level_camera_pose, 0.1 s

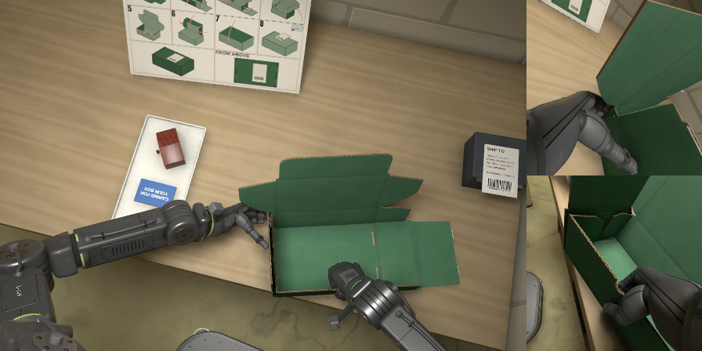R 160 1193 142, 0 98 -20, -36 19 91, 0, tips 15 31 103, 16 41 103, 3 38 102, -10 37 100, -23 40 91. L 17 1144 265, 86 27 -43, -23 -53 -81, 81, tips 11 9 104, 18 -85 105, 4 -88 105, -11 -90 102, -24 -84 88. Base. Camera 2043, 0 95 32, 100 0 0
R540798286500598480464519591000t500500500i500500500m500500500r500500500l500500500 L504786316586527457477447419081t500500500i500500500m500500500r500500500l500500500 B500500500

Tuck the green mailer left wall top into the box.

R540800285500598479464520591000t502530483i500486493m501496498l501500500 L505784316588526460483439423081t504509497i500496499m500494499r500496500l501497498
